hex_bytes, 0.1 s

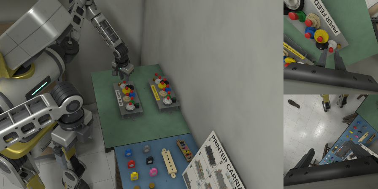R -152 693 470, 0 100 0, 47 0 88, 110. L -44 1036 1163, 9 99 13, -81 0 59, 24. Base. Camera 1129, 3 70 71, 100 -5 0

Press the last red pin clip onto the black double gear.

8008008008008008000007047C47EA8107FB882C88800800800
